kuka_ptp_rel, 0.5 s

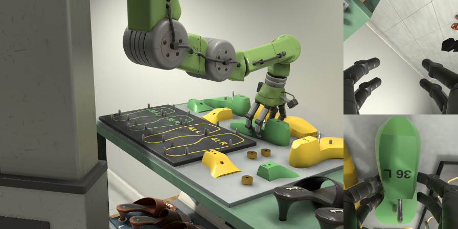R joints 34 0 60 34 154 114 -31, 504 -421 39, 13 17 -98, -76 65 1, 45, tips 18 -31 146, 18 30 146, -18 32 146, -18 -40 146. L joints 8 -23 73 62 151 96 63, 595 269 153, 53 7 -85, -17 99 -2, 65, tips 18 41 147, 18 -41 146, -18 -41 146, -18 41 146. Torso joints 793. Base. Camera -793 -427 474, 93 21 -29, 22 -98 0

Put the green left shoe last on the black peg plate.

R: PTP_REL {A1 -9.76, A2 -9.88, A3 7.59, A4 11.39, A5 -5.07, A6 6.07, A7 22.86}
R: GRIP(30.4)
L: GRIP(66.0)
